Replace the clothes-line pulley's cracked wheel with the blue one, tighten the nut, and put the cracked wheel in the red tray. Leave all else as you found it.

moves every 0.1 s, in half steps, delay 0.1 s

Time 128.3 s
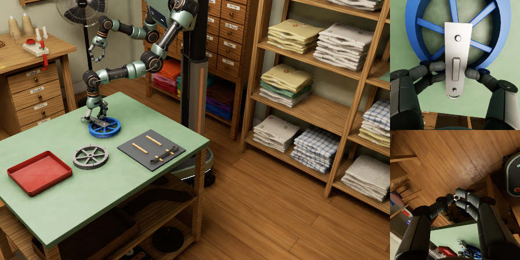C534 R357737791466593484592536514002t500489645i512509647m488508646e439712841 L386762655500600500446500416032t500525629i512476630m488476630e455696694

L501448502
L512440506497496502500
L532436514496486508500
L554440523495476514500
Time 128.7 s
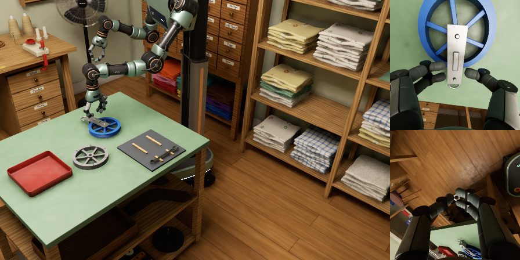C534 R357737791466593484592536514002t500489645i512509647m488508646e439712841 L386751655499600499447499415032t500525629i512476630m488476630e456697694

L569450531495468521500
L579462537493464525500
L588472540493458527500
L596478544496454532500
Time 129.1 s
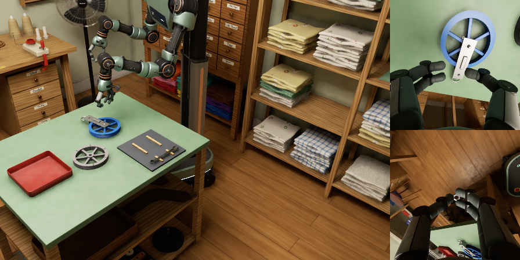C534 R357737791466593484592536514002t500489645i512509647m488508646e439712841 L398741661487599493466489407032t500525629i512476630m488476630e474707699

L596484544499456533500
L573490536500466527500
L548496525501478519500
L523498511501490509500
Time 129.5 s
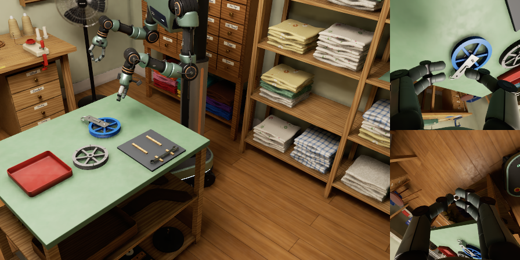C534 R357737791466593484592536514002t500489645i512509647m488508646e438712841 L416738669469594484498482402032t500525629i512476631m488476630e503712706

hold
hold
hold
L501498502 B500501502
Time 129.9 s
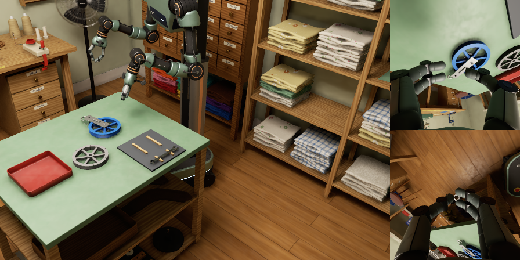C534 R356737791466593484592536514002t500489645i512509647m488508646e438712841 L419738670466593483504483402032t500525629i512476631m488476630e508711707

B500503508
B499508518
B499513529
B498518539
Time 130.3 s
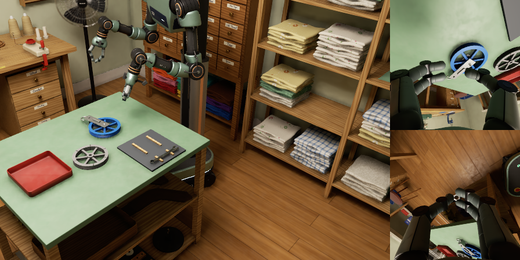C534 R357738787467593483592536516002t500489645i512509647m488508646e438712839 L422737668467593482506483402032t500525629i512476631m488476630e510712706

B498522549
B496526559
B496529567
B495531572
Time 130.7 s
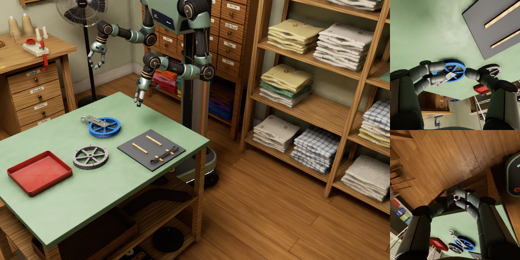C534 R362738762470593478589536529002t500489645i512509647m488508646e435712825 L443738653470593478519483403032t500525629i512476631m488476630e525712703

B495533578
B495535581
B495536583
B495536583
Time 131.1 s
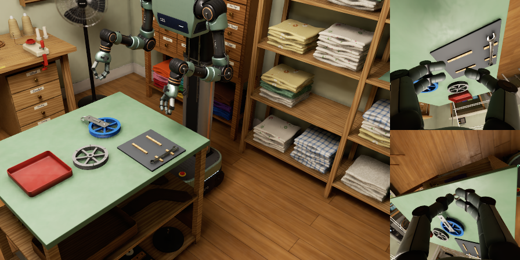C534 R378737725475593472581536547002t500489645i512509647m488508646e435712802 L480738636475593472540483410032t500525629i512476631m488476630e550712703

B494536584
B495534579
B495533576
B496529569
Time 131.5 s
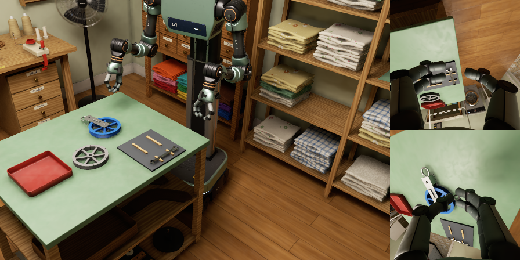C534 R404737689482593467567536565002t500489645i512509647m488508646e441712778 L524738627482593467560483422032t500525629i512476631m488476630e576712708

B496528564
B497523554
B498520546
B498516537
